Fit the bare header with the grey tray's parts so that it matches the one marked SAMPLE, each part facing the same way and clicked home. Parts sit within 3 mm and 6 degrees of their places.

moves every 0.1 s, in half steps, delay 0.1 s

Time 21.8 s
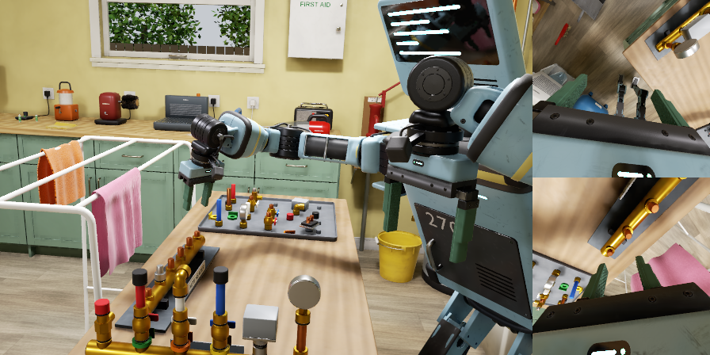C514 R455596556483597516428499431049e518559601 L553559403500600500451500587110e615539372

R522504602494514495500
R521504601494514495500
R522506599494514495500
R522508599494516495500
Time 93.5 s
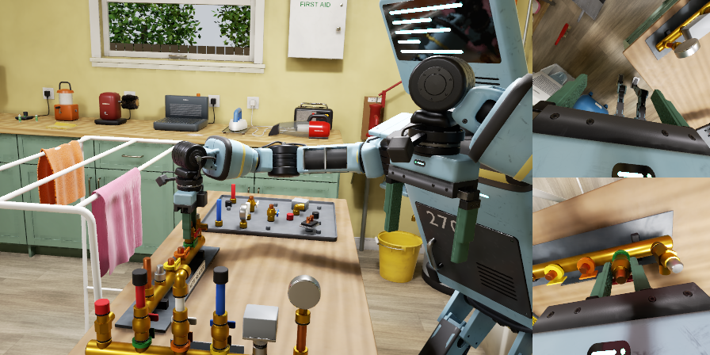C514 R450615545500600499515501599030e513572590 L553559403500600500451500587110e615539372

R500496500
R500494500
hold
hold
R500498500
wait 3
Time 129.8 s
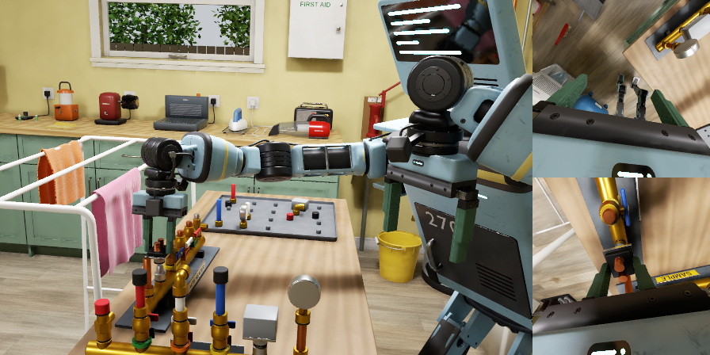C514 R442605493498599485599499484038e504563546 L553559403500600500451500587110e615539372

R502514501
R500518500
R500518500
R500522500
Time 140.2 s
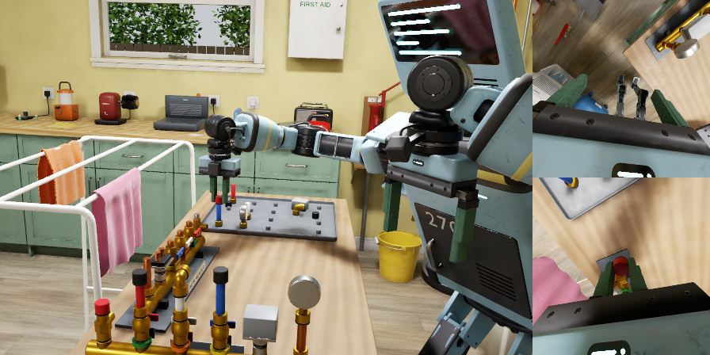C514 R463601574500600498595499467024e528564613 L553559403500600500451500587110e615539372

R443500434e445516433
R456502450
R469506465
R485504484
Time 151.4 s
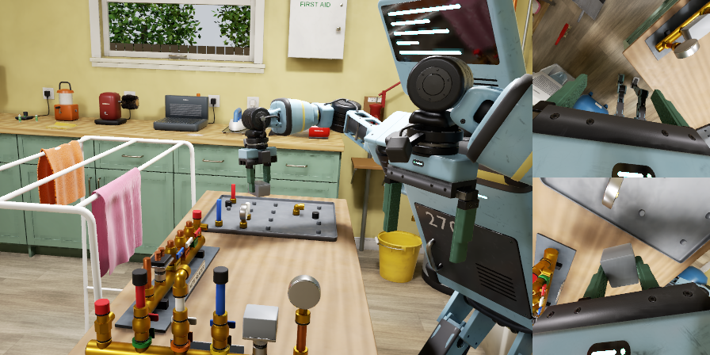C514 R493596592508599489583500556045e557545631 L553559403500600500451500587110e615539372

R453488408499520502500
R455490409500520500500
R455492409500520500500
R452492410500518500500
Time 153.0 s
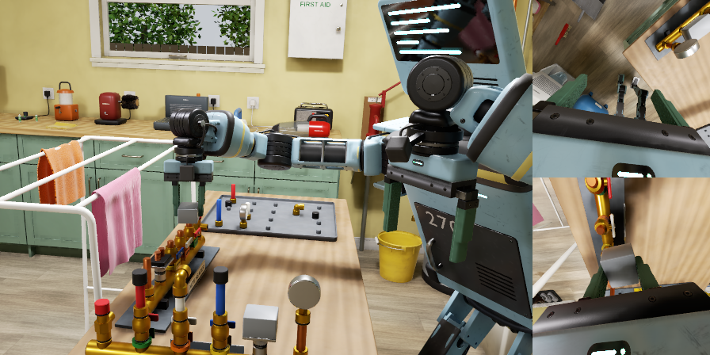C514 R452591512501599486600499499045e505561567 L553559403500600500451500587110e615539372

R458516420500518503500
R463522430500514503500
R473528452499510502500
R484530473499506502500
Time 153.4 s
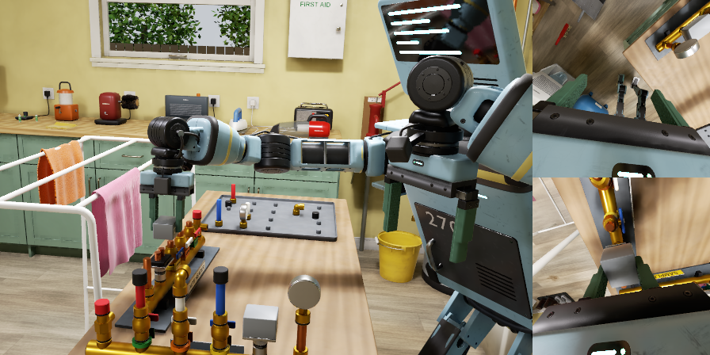C514 R444595495499599486599499487045e504559547 L553559403500600500451500587110e615539372

R492520491
R497508497
hold
hold
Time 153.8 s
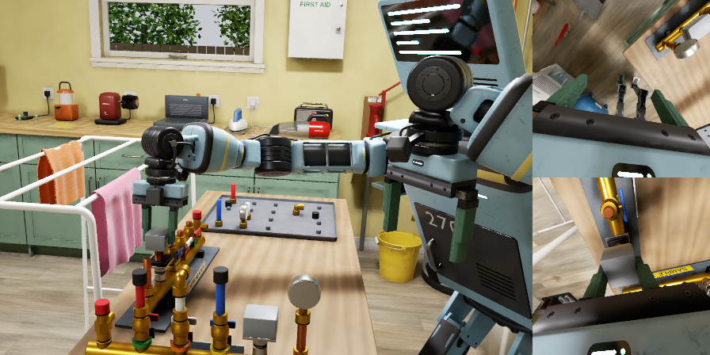C514 R442598492498599485599500485045e504559545 L553559403500600500451500587110e615539372

R500506503
R499512504503502500500
R499514502
R501514498
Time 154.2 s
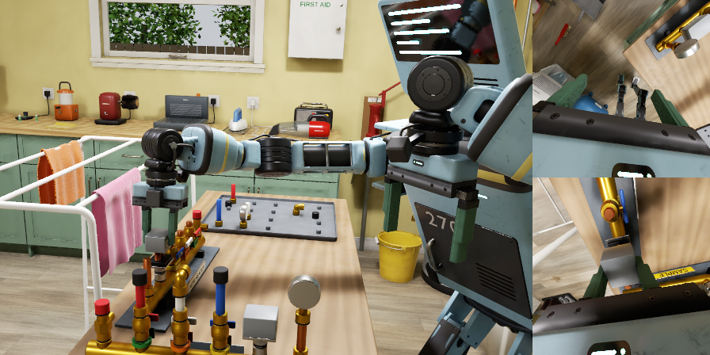C514 R442600493498599486599500484045e504560545 L553559403500600500451500587110e615539372

R500520500
R499524502
R500526500
R500524500
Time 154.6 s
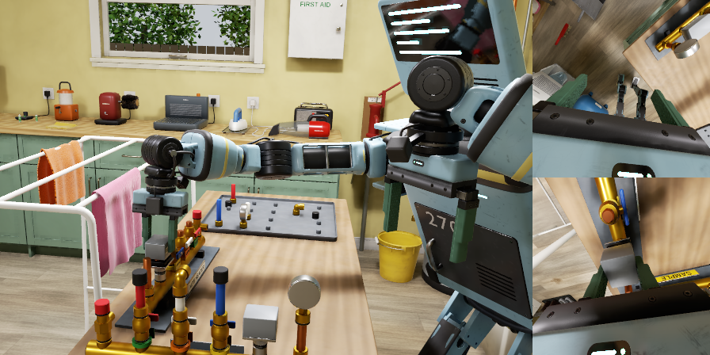C514 R442605493498599487599500484045e504563546 L553559403500600500451500587110e615539372

R500522500
R500522500
R500524500
R500528500
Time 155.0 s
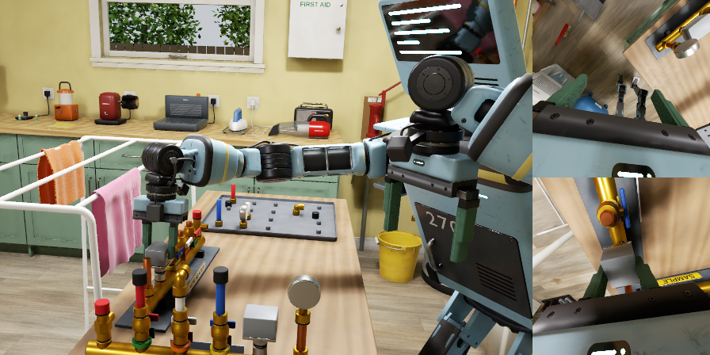C514 R442607493497599486599500484045e504564546 L554559403500600500451500587110e615539372

hold
R500524500
R500516500
R500506500
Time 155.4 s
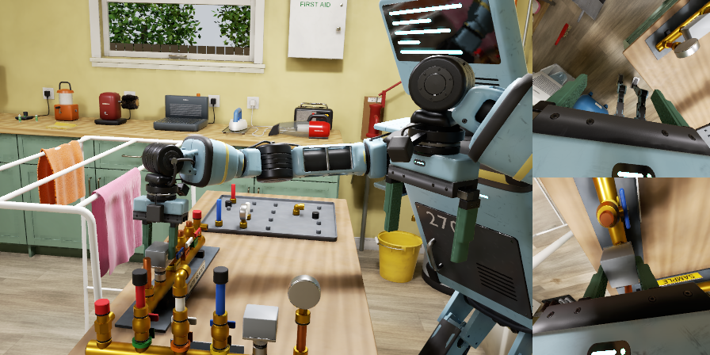C514 R442607493498599486599500484045e504564546 L554559403500600500451500587110e615539372

R500502500
R500498500
R500496500
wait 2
R500496500500500500511
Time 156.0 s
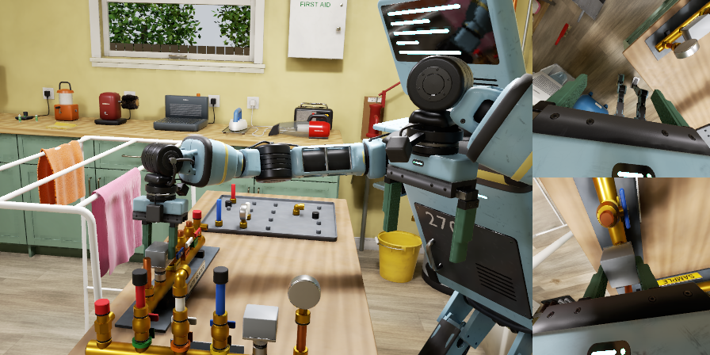C514 R442607493498599486599499484045e504564546 L553559403500600500451500587110e615539372

hold
hold
hold
R500490500
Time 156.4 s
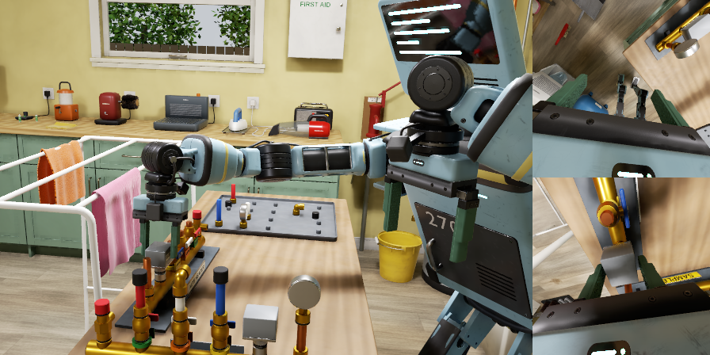C514 R442607493498599486599499484056e504564546 L553559403500600500451500587110e615539372

R500470500
R500454506500496500500
R504448517500490500500
R506454535500480500500
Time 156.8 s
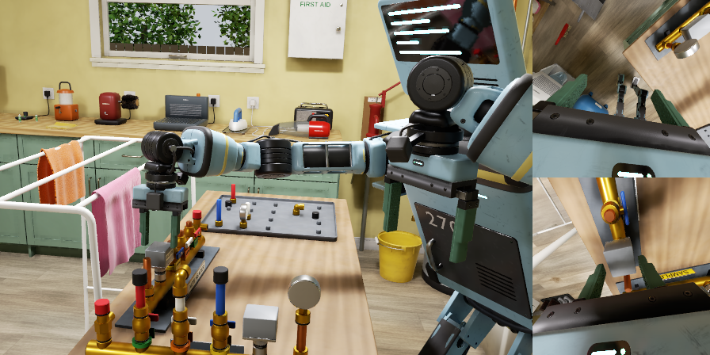C514 R443598494499599486599500488056e504560547 L553559403500600500451500587110e615539372

R509466553498470499500
R510480565498466499474
R511486566496464499500
R511488566496462499500
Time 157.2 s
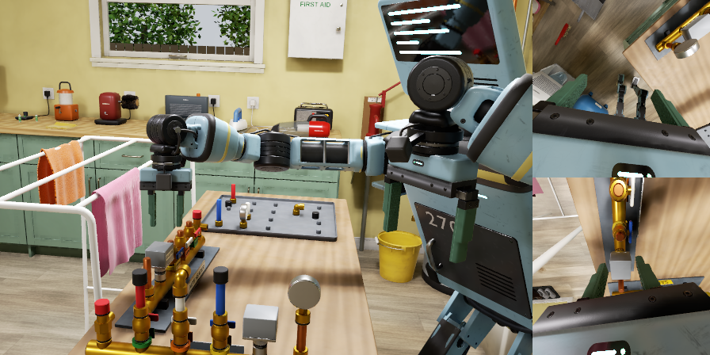C514 R445592507502599484599500513034e504559560 L553559403500600500451500587110e615539372

R513492567498462499500
R511494566498464499500
R511494566497464497500
R511494566497464497500
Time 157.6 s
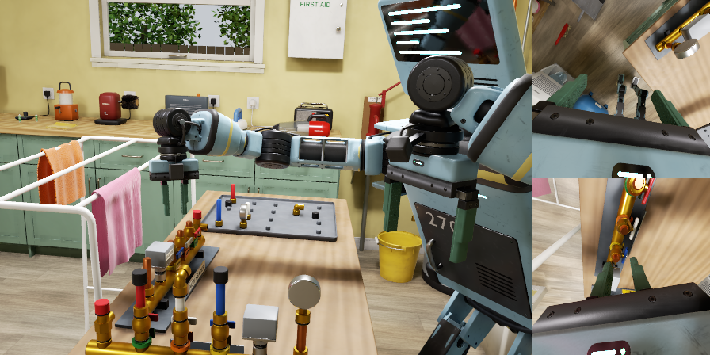C514 R447590522507598483591500541030e505559571 L553559403500600500451500587110e615539372

R513496567500464497500
R513498567500464497500
R511500566498464496500e512486540
R511500566497462497500
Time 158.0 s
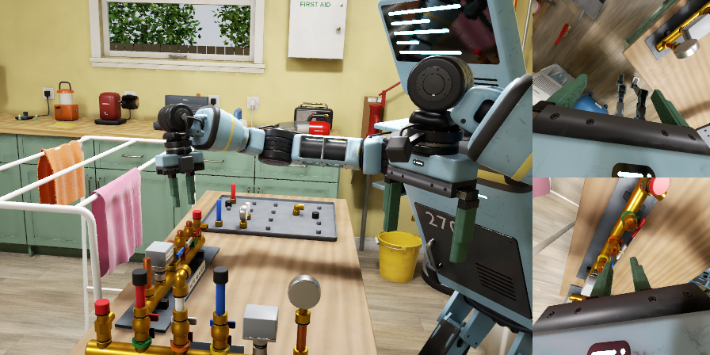C514 R450590537513598485577499564030e508558580 L553559403500600500451500587110e615539372

R511498569498462499500
R511500569500464497500e515490534
R513500567500464497500e513486533
R513500567498464496500e513486530
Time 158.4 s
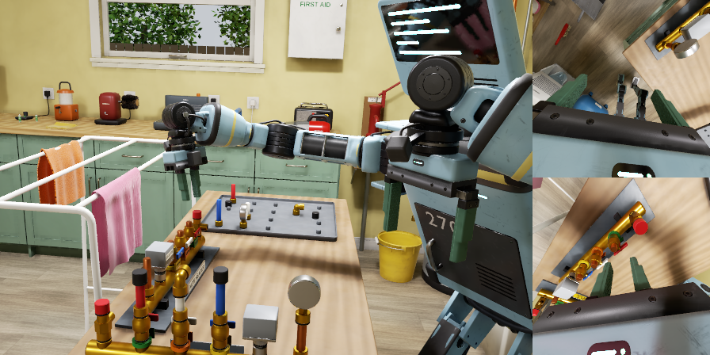C514 R453590552518598489555499583030e511556588 L553559403500600500451500587110e615539372

R511502569498464496500e515488529
R510500567500464497500
R510500567500462497500
R511504569500462497500
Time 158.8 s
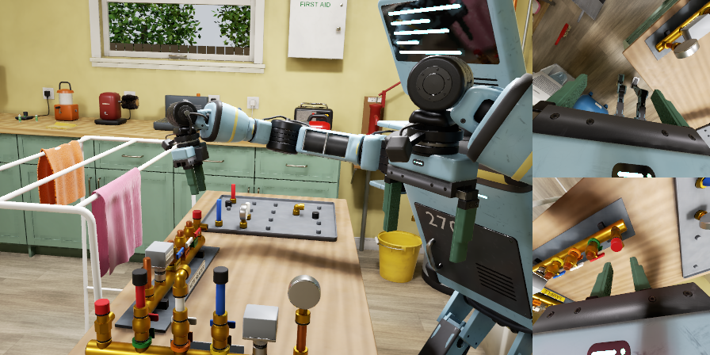C514 R455590567523597494529499596030e514554594 L553559403500600500451500587110e615539372

R511504569500464497500e514492526
R511504569500464497500e514484526
R511502569500462497500e516488525
R511504569500462497500e514492523
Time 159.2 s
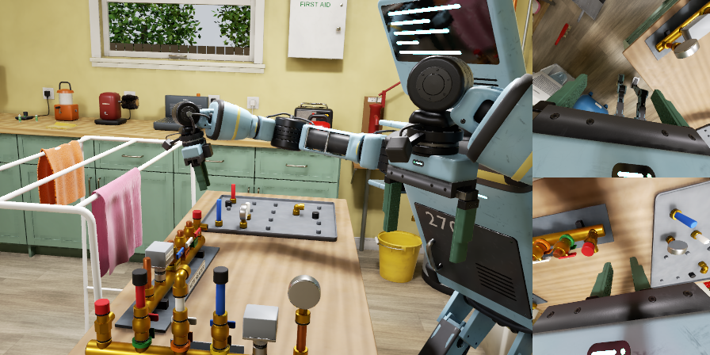C514 R457591582526597500501499600030e517552600 L553559403500600500451500587110e615539372

R509504569501464496500e514492520
R509504569501464496500e513496522
R511506569500464497500e514502520
R510504570500462497500e516502522
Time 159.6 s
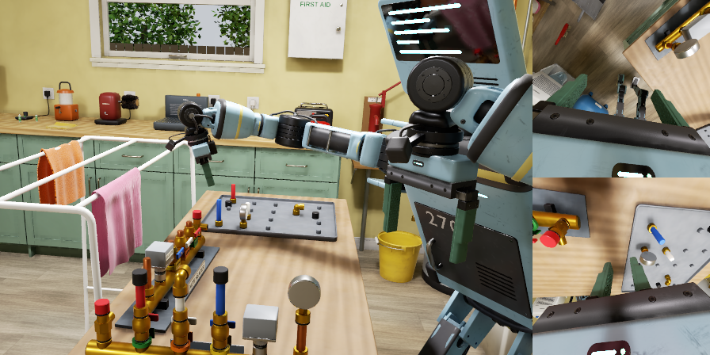C514 R460592598527596508474500596030e521551604 L553559403500600500451500587110e615539372

R509506569503462497500e514502520
R509506569503464497500e517504520
R509506569501464498500e518504521
R509506569501462498500e523504523
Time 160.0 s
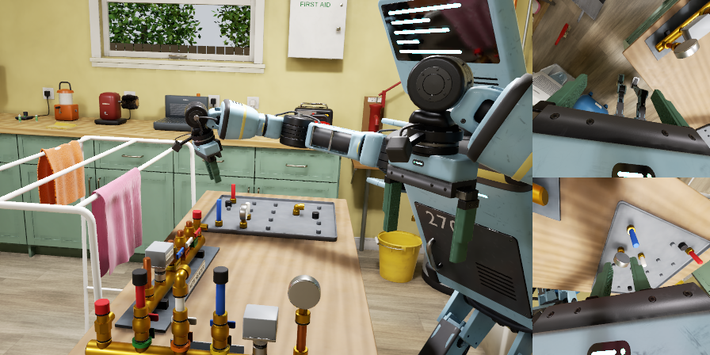C514 R462593613525595516447499585030e524552609 L553559403500600500451500587110e615539372

R509506569503462497500e520506523
R509508569503464497500e518506521
R509508569501464498500e521506521
R509510569501462498500e523506523
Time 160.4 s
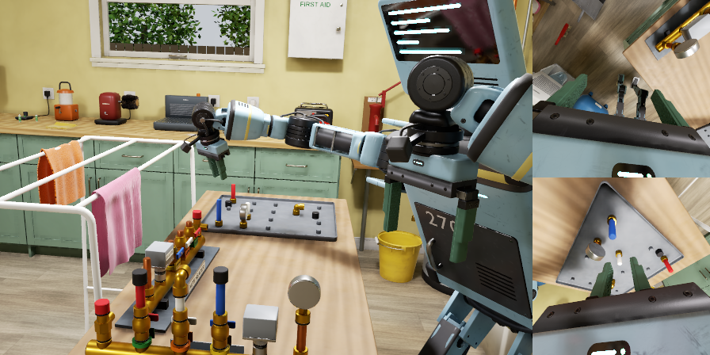C514 R463595629521595524426499567030e529553614 L553559403500600500451500587110e615539372

R507510568503462497500
R507508568504464498500
R507510568503464500500
R507512568503462500500
